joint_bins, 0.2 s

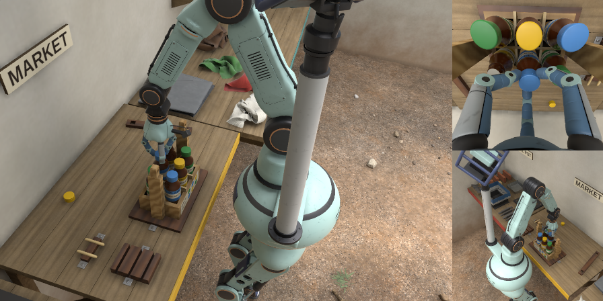R joints -4 19 130 -2 27 -56, 360 23 187, -1 -1 -100, 48 88 -1, 27, tips 0 -19 145, 20 12 146, -19 10 145. Torso joints 315. Base. Camera -21 805 1041, 15 -71 -69, -96 -28 8

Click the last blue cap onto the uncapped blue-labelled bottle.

128 131 128 128 126 128 22 128 128 128 128 128 128 128 128 128 128 128 128 128
